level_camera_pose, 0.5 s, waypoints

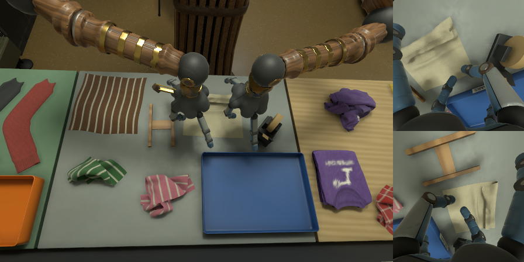R 20 704 352, 0 100 7, 84 -4 54, 24, tips 0 -25 178, 143 0 159, 0 19 179, -144 0 159. L 211 703 360, 0 100 7, 95 -2 31, 22, tips 0 22 179, 139 0 161, 0 -20 179, -144 0 159. Base. Camera 800, 6 93 37, 100 -7 0
R505676338500600507584496554024t500500500i500500500m500500500r500500500 L553676340500600507595498531022t500500500i500500500m500500500r500500500 B500500500

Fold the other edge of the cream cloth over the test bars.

R506677334500600507596498529024m500499500 L552678335500600507594497533023i501500499r498500498
